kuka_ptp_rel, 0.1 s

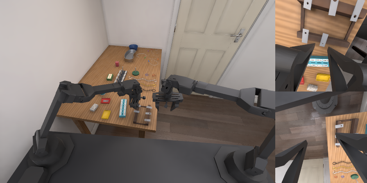R joints 56 15 87 0 79 54, 296 -115 186, -1 -1 -100, -4 100 -1, 66. L joints 52 40 67 0 73 134, 385 59 78, 0 1 -100, -99 14 0, 30. Camera -126 6 730, 71 5 -70, 8 -100 0

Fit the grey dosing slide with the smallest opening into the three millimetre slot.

L: PTP_REL {A1 0.66, A2 0.98, A3 -1.16, A4 0.14, A5 0.02, A6 0.44}
